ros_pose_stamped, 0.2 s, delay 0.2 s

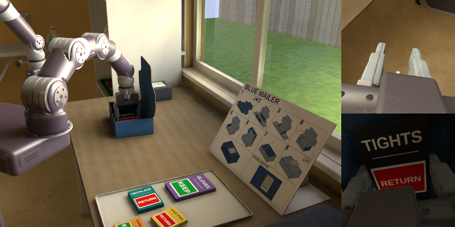R 571 -100 35, -1 -1 -100, 73 -69 0, 89. L 354 179 170, 1 0 -100, -100 -4 -1, 39. Base. Camera -579 -963 667, 80 45 -39, 48 -87 -1
right_pose: {position: {x: 0.5710, y: -0.0997, z: 0.0346}, orientation: {x: 0.919, y: 0.395, z: -0.004, w: 0.002}}
right_gripper: {position: 0.0887}
left_pose: {position: {x: 0.3544, y: 0.1785, z: 0.1703}, orientation: {x: -0.721, y: 0.692, z: -0.004, w: 0.005}}
left_gripper: {position: 0.0390}
base: {forward: 0.0000, left: 0.0000, turn_left: 0.000}

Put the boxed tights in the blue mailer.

right_pose: {position: {x: 0.5711, y: -0.1000, z: 0.0141}, orientation: {x: 0.918, y: 0.395, z: -0.002, w: 0.001}}
right_gripper: {position: 0.0861}
left_pose: {position: {x: 0.3541, y: 0.1786, z: 0.1703}, orientation: {x: -0.721, y: 0.692, z: -0.004, w: 0.005}}
base: {forward: -0.0001, left: -0.0001, turn_left: 0.000}
